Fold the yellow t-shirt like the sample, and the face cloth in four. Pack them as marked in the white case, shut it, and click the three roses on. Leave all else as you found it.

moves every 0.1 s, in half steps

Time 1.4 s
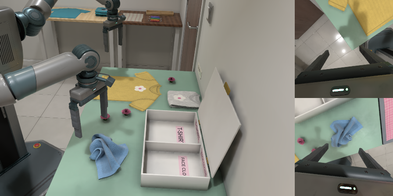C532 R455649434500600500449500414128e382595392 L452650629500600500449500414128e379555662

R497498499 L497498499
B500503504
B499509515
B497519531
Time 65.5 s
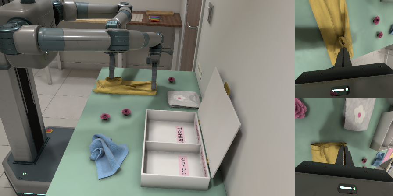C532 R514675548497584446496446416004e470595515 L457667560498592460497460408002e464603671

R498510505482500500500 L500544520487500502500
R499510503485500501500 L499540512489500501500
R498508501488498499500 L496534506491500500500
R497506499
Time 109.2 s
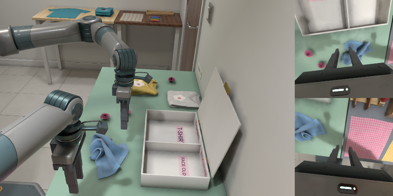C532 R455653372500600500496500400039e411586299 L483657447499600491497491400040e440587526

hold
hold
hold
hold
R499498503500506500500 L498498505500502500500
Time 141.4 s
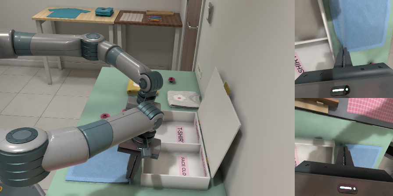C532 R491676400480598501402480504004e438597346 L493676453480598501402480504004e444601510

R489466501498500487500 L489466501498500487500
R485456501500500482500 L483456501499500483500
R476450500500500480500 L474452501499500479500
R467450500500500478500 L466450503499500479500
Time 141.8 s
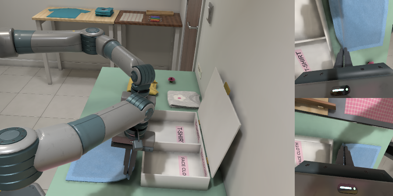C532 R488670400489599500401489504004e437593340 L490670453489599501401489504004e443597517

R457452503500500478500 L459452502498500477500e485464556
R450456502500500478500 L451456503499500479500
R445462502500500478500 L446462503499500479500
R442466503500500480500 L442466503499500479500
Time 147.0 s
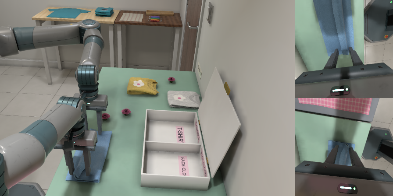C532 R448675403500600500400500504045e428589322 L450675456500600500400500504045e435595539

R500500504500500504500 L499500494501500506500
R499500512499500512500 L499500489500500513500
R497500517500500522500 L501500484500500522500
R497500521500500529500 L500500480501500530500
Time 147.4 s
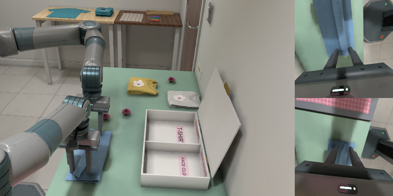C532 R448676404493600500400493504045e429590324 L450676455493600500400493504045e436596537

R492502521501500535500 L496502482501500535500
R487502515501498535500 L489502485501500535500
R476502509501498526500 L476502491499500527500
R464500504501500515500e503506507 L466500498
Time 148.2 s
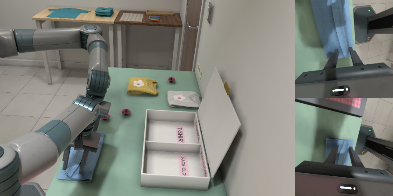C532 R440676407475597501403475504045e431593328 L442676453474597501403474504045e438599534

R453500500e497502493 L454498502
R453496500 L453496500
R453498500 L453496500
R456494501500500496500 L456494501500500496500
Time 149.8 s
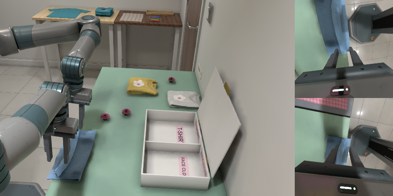C532 R429666407490599500401490504045e429583324 L431666454489599501401489504045e436590537

R504498500500500500496 L504498498500500500496
R512498501501500502489 L510498498499500503489
R521500501 L521500497500500504500
R529502501502500504489 L528502498500500504489
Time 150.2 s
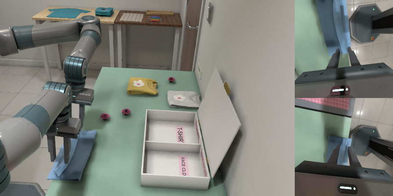C532 R431666407489599500401489504024e429584324 L433666453488599500401488504024e436590537

R534504502501500506500e504508505 L534506497501500506500
R538508502502500508486e506510513 L538510495501500506486
R538514502501500511500 L538516495500500509500
R534522502501500511500 L534522497500500509500
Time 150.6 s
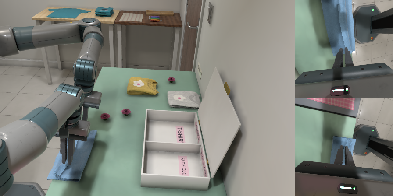C532 R437668407484599501401484504008e430585325 L439668452484599501401484504009e437592536

R525530501 L525530497499500507500e507520486
R516538501 L515536499
R507540501 L506540499
R502538499 L502540499
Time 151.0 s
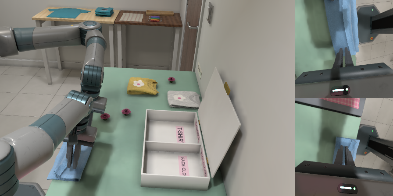C532 R440673408481598501402481504008e431589327 L442673452481598500402481504009e437595534

R500534500 L500534500
R500526500 L500526500
R500516500 L500516500
L498508501
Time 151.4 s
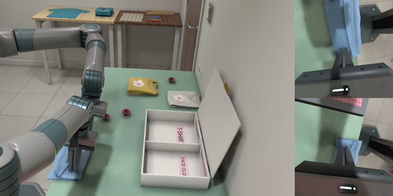C532 R441677408482598501402482504008e431592327 L442678452481598500402481504009e437598534

hold
hold
hold
R504500500499500494511 L504500500501500493511
R509500500499498489520 L508500498501500488520
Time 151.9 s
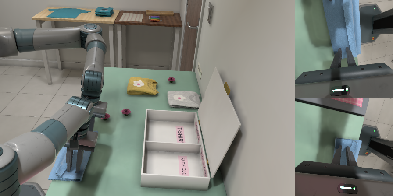C532 R441678408483599501402483504028e431592327 L442678452483598500402483504028e437599534

R513500500499498485500 L513498498501500484500
R513500500500500487509 L515500499500500487509
R513500500499500489500 L515500499499500489500
R514500498500500491509 L513500500500500491509
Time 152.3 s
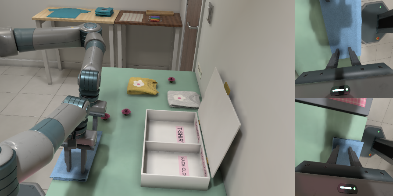C532 R443678408490599500401490504046e431591327 L445678452490599501401490504046e437598534

R513500498 L513500500
R513500498499500494509 L513500500500500496508
R513500498 L513500498500500496500
R513500500500500496508 L513500498500500496509
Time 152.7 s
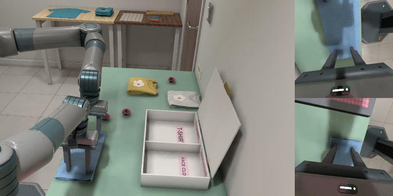C532 R445678407493600500400493503063e431591327 L447678452492600501400492504063e437597534

R512498501 L511500499
R512498501501500497508 L512498501501500497508
R511498499 L512498501
R513500498499500498508 L511498499499500498508
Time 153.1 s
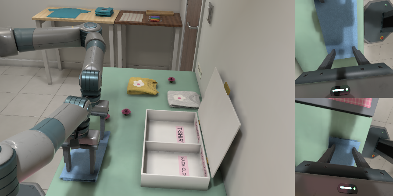C532 R447678407494600501400494503079e431591327 L449678452494600501400494504079e438597534

R513500498499500498500 L511500499499500498500
R511500499499500498508 L511500499499500498508
R511500499501500497500 L511500499
R511498499501500497508 L511500499499500498508
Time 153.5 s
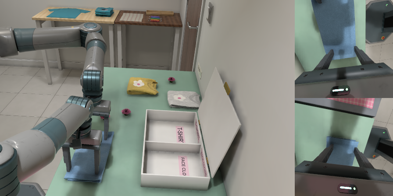C532 R449678407495600500400495503094e431591327 L451678452495600500400495504094e438597534

R511498499 L511498499
R511498499 L511498499
L509498500
hold
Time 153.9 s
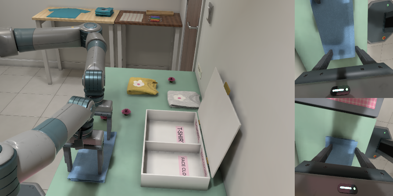C532 R451678407496600501400496503094e431591327 L453678452495600500400495504095e438597534

hold
hold
R498500501
L498500501
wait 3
R498500501 L498500501502500499500
hold
hold
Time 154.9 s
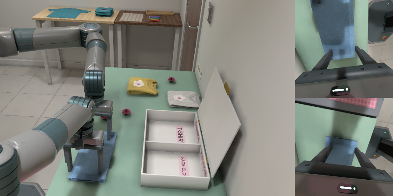C532 R451678407496600501400496504095e431591327 L453678452496600501400496504095e438597533

hold
R498484501499498498500 L498486501499500498497
R498470501500494496494 L498472501498500496490
R498456501499486494500 L498456501499500494490e497470504
R498452501498478492496e497466499 L498448501498500492500e495464504
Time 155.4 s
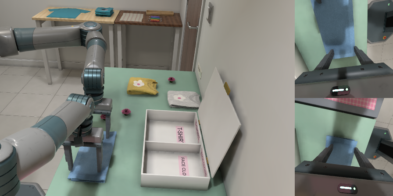C532 R451675407497600500400497501088e431589327 L453675452497600500400497504085e438595534

R499462503499466494500 L501452502
R501472506500458496496 L500460504
R502488513499452498500 L501470506
R503492516500450500496 L502474508500500500496
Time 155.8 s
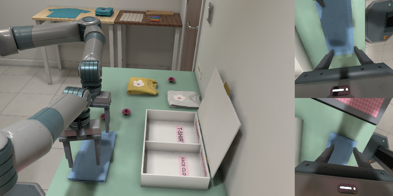C532 R452670408500600500402500481081e431585328 L453669453500600500400500504085e437591535

R503494521500448500500 L503474512
R504494522500448500495 L505474515500500500493
R503494525500448500500 L505474520
R505494529500448500496 L506474522500500500497
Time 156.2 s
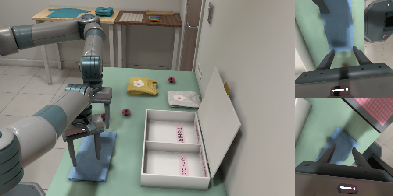C532 R452669411500600500411500454072e432586331 L454665455500600500400500504078e436589537

R504494531500450500500 L507476523
R505494533500450500496e513500532 L508476525500500500497
R503496534500450500500e513496536 L508478527
R505496533500448500496e512496534 L508478531500500500497
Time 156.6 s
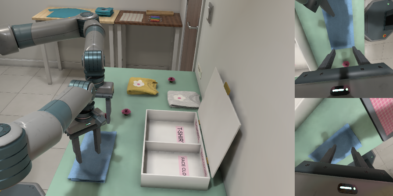C532 R454669416500600500427500432064e434586335 L456661458500600500400500504072e434587540

R505496533500448500500e512502534 L509478533
R505496533500448500496 L511478537502500499497
R505496533500450500500 L512480539
R504496531502450499496 L513482541502500499497
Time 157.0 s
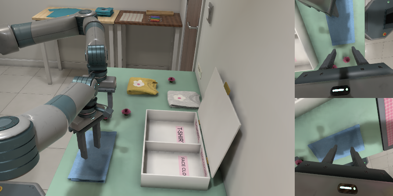C532 R455668422500600499449499414056e436586340 L458658464500600500400500504066e432585545

R505496529502450499500 L513482542
R503498525500448500496 L515484546
R504498522500448500500 L514484549
R504498518500450500500 L516486552500500500493
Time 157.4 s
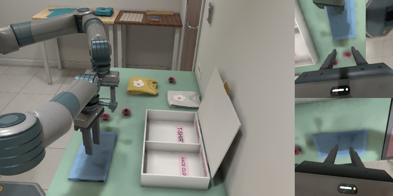C532 R456668426500600500474500403048e437587344 L460656471500600500400500504063e429585550

R503504516499460498500 L521486563e472496540
R502510514499472498500 L524486573500500500496e468494544
R501522511500484500500 L528486582
R502530508 L526488583
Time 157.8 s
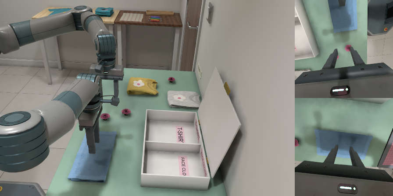C532 R456670428500600499492499400048e438588347 L464654482500600500400500504052e424584557

R500532504 L524492573
R499528503 L519496558
R498518501 L512498539
hold
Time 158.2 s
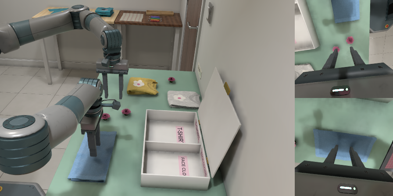C532 R457674429500600499493499400048e439591348 L468653492500600500400500504052e420585562

hold
hold
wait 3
R499498498 L498496496
L497494495
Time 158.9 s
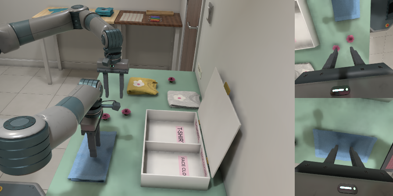C532 R457675429500600500493500400048e439591348 L468653493500600500400500504052e419585563

R498496496
L498496496
hold
hold
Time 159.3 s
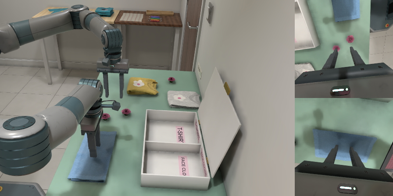C532 R457675429500600500493500400048e439591348 L468653493500600500400500504052e419585562

hold
R499504498
R499514498
R499522498
R497524499
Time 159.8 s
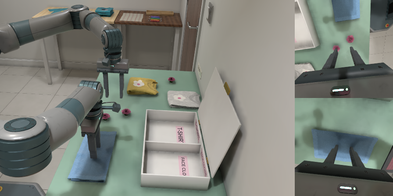C532 R457677429500600500493500400048e439592348 L468653492500600500400500504052e420585562

R497512499
R497500499
R499494498501500497497
R499498498
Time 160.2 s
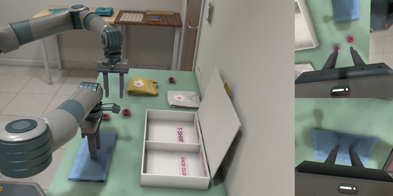C532 R457678429500600500493500400045e439593348 L468653492500600500400500504052e420585562

R499502498500500500496
R497504499500500500500
hold
R497502499
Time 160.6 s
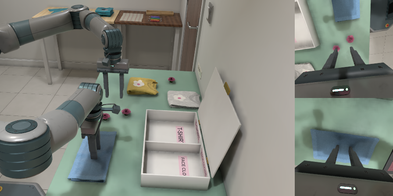C532 R457678429500600500493500400041e439594348 L468653493500600500400500504052e420585562

R497502499500500500496
hold
R499502498
R499504498
R499504498500500500497
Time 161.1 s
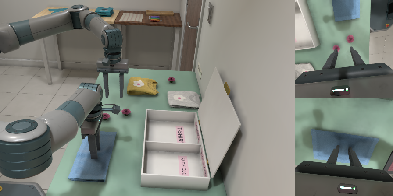C532 R457679429500600500493500400037e439594348 L468653493500600500400500504052e420585562

hold
hold
hold
R498502496500500500495
R498504496
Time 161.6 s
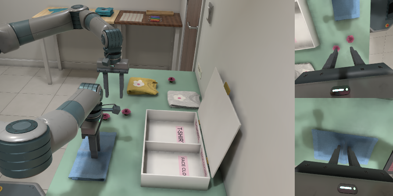C532 R457679429500600500493500400030e439594348 L468653493500600500400500504052e420585562

hold
hold
R497504499500500500496
hold
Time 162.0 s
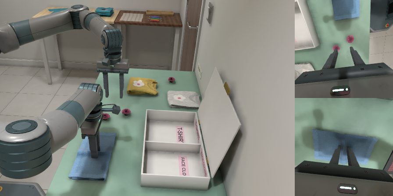C532 R457679429500600500493500400026e439594348 L468653492500600500400500504052e420585562

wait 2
R498504496500500500496
hold
R498504496
hold
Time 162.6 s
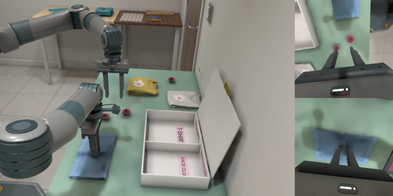C532 R457679429500600499494500400022e439594348 L468653493500600500400500504052e420585562

R496504497500500500495
hold
hold
hold
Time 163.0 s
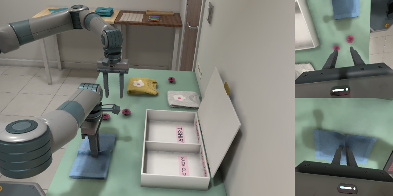C532 R457679429500600500494500400018e439594348 L468653493500600500400500504052e420585562

R499504498500500500496
hold
hold
hold
R499504498500500500495
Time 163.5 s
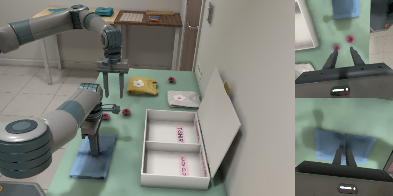C532 R457679429500600499494499400013e439594348 L468653492500600500400500504052e420585562

hold
hold
hold
R496504497500500500495
hold
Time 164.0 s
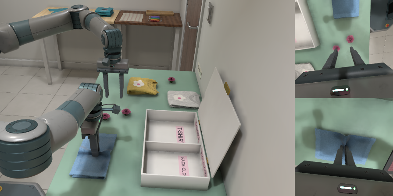C532 R457679429500600499494499400010e439594348 L468653493500600500400500504052e420585562

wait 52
R497504499500500500495
hold
hold
hold
hold
hold
hold
hold
R498498496
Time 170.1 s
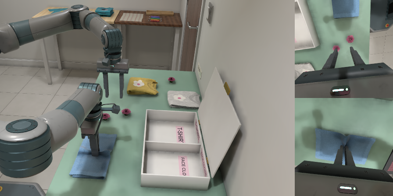C532 R457679429501600499494499400009e439594348 L468653492500600500400500504052e420585562

R499492498
R499484498503502501500
R499476498
R499468498
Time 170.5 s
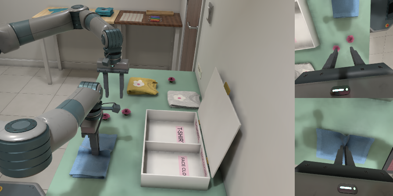C532 R457677429500600500493500400008e439593348 L468653493500600500400500504052e420585562

R499464498
R499462498
R499464498501500502500
R499470498
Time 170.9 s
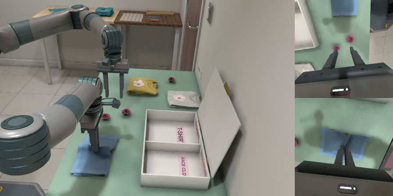C532 R457672429500600500493500400008e438590347 L468653493500600500400500504052e419585562

R499476498
R499484498
hold
hold
